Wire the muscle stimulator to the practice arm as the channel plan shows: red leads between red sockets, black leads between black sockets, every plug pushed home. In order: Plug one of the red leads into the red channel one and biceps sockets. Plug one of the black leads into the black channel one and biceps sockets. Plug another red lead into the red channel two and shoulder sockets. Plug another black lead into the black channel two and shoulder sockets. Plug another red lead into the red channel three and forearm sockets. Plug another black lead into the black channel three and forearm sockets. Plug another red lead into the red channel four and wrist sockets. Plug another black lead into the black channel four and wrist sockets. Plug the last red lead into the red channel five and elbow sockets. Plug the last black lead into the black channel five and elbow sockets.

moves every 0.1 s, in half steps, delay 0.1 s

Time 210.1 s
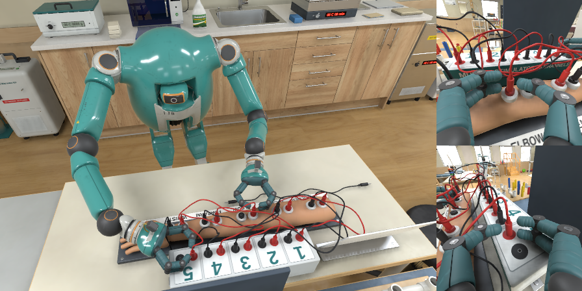C542 R479668327594521474473500404022t500480630i512519631m488519631e384644405 L523669362492519402400500509022t500520630i512481630m488481631e540680491

R470454510 L507436511504502498500
R474432512501500503500 L518420513506504494500
R489416519500498512500 L539414517510508487500
R507410530500496523500 L557422521516512482500e604414491
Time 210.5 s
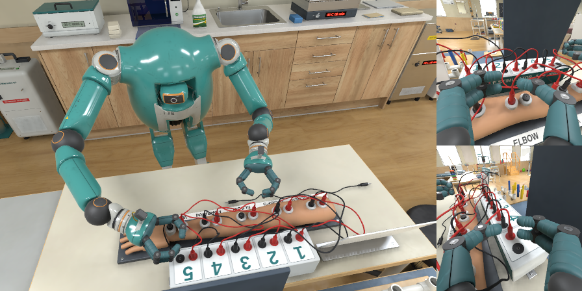C542 R473657329594523474473500404022t500480630i512519631m488519631e374640404 L525654365490522403401503511022t500520630i512481630m488481631e545676489

R527422544499496537500e478362475 L578436526522518476500e616390503
R537442555498496546500e502348478 L589454531528522470500
R541464560499496551500 L595470532530524467500
R541482560500496554500 L595484532531524465500
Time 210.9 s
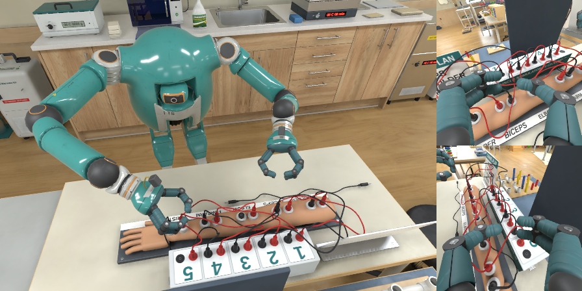C542 R479642340585548476478491403022t500480630i512519631m488519631e369613400 L542642371484541410405520525022t500520630i512481630m488481631e567654489

R542492558499496556500 L597492533532524463500
R544494558498496557500 L597494533532524463500
R546498559498496557500e600424505 L595496532531526465500
R546500559499496556500 L595498532531526465500
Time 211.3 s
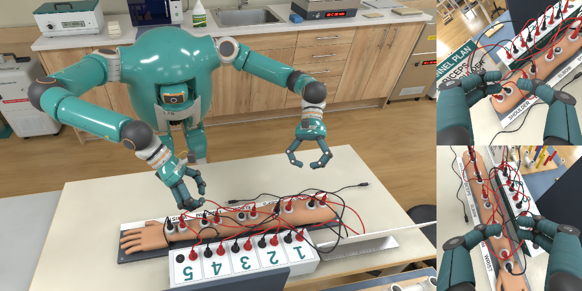C542 R488641353559577477487482403022t500480630i512519631m488519631e383591398 L563641379484564425419535547022t500520630i512481630m488481631e578634492

R545516560498496553500 L595500532532526463500
R545534560498496550500 L593502531532524463500
R544558558498496546500 L592516530528522466500
R544578558499496544500 L589532531527520467500
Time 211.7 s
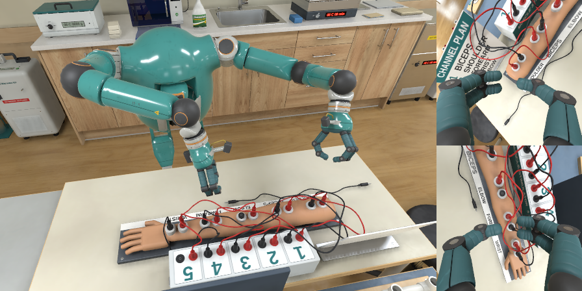C542 R496647366527594477498477403022t500480630i512519631m488519631e407582401 L584642386491583444440540569022t500520630i512481630m488481631e580622489

R543592557498496541500e620536534 L586550529525520471500
R543594557498496541500e622548546 L584562528524518472500
R542588554498496538500e618562556 L583570529521518473500
R540582550498498534500 L583570529521518473500
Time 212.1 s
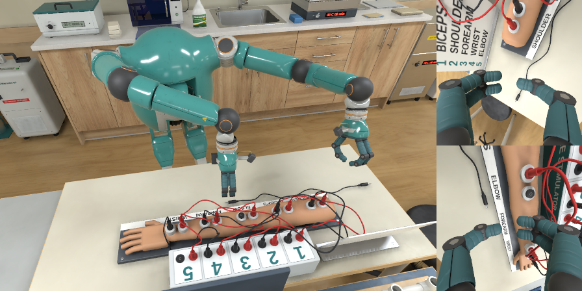C542 R504666378498597476508477403022t500480630i512519631m488519631e432589409 L602654393503592461459537583022t500520630i512481630m488481631e579619486

R530562539498498527500 L581572528521516473500
R518544528498498518500 L579572527521516473500
R509520512499498509500 L575568527520516475500
R502506504 L569560526518514478500
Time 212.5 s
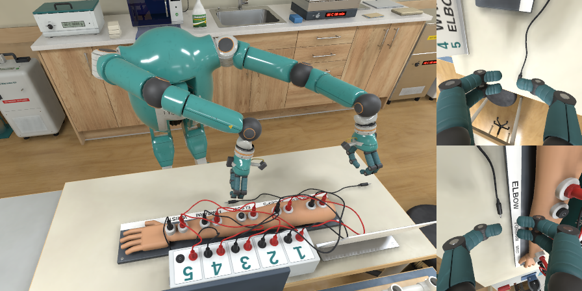C542 R509678386481595475514478403022t500480630i512519631m488519631e450603421 L620669400516595474476529593022t500520630i512481630m488481631e577621482

L552546518513510482500
L535530512509506489500
L517516506504504493500
hold
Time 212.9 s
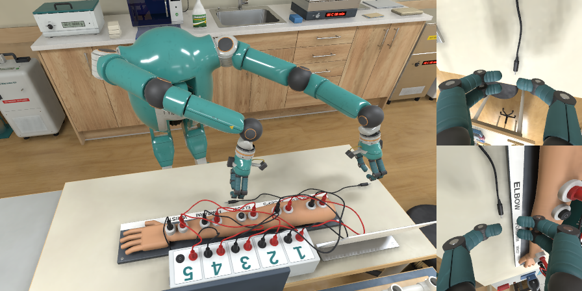C542 R509679386481595475514478404022t500480630i512519631m488519631e452604422 L631678404525595482485522596022t500520630i512481630m488481631e575623477

L502500501
hold
hold
L498508499
L500518500
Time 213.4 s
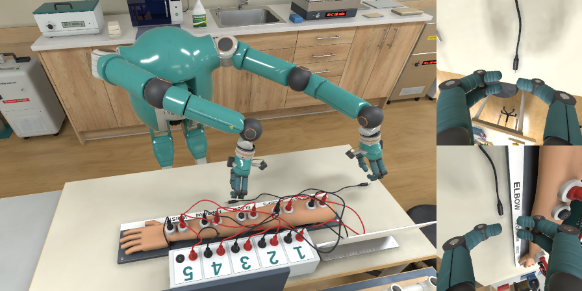C542 R510679386481595475514478404022t500480630i512519631m488519631e451604422 L631678404526595481486523596022t500520630i512481630m488481631e575623477

L500532500
L500544500
L499548502
L499544502
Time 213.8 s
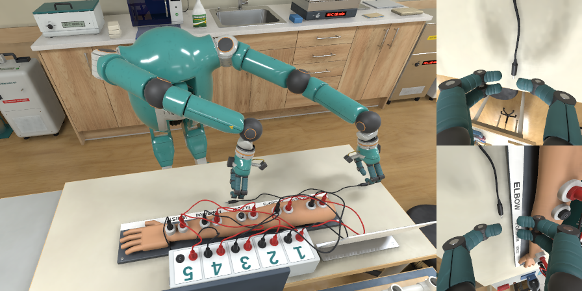C542 R509679386481595475514478404022t500480630i512519631m488519631e451604422 L631684404526595481486523596022t500520630i512481630m488481631e573626476

L501534503
L499526502
L500518500
L500512500
